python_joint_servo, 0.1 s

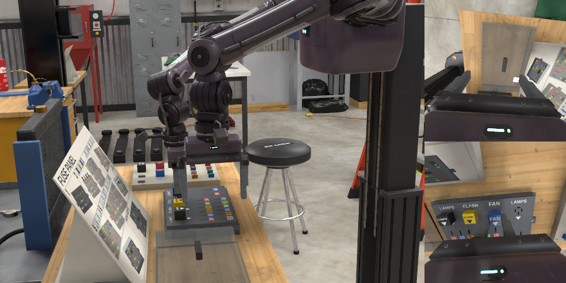R joints 66 14 -92 66 -74 -18 147, 499 -47 55, 0 0 -100, -12 -99 0, 27. L joints 102 55 -124 98 -65 4 35, 475 315 163, 0 0 -100, 99 -12 0, 110. Torso joints 938. Base. Camera 697 1354 565, -20 -94 -26, -98 22 -3
right.servo_j([1.159, 0.239, -1.598, 1.154, -1.285, -0.311, 2.565])
right.gripper.move(0.027)
left.servo_j([1.785, 0.957, -2.167, 1.705, -1.138, 0.063, 0.610])
left.gripper.move(0.110)
torso.move(0.938)
base.move(0.000, 0.000, 0.000)

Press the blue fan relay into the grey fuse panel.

right.servo_j([1.155, 0.237, -1.600, 1.149, -1.279, -0.313, 2.561])
right.gripper.move(0.000)
